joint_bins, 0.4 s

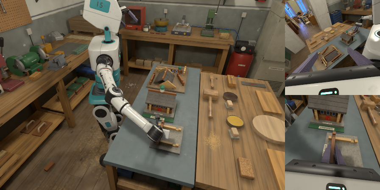R joints 73 77 -97 38 -31 93 -116, 401 -567 46, 25 69 -69, 94 -35 -1, 15. L joints 41 86 43 118 -43 98 7, 241 278 486, 60 -62 -50, -76 -63 -12, 128. Torso joints 390. Base. Camera 231 -1329 881, 6 81 -59, 100 -7 1

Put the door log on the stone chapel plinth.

128 128 128 128 128 128 128 72 128 128 128 128 128 128 128 255 128 128 128 128
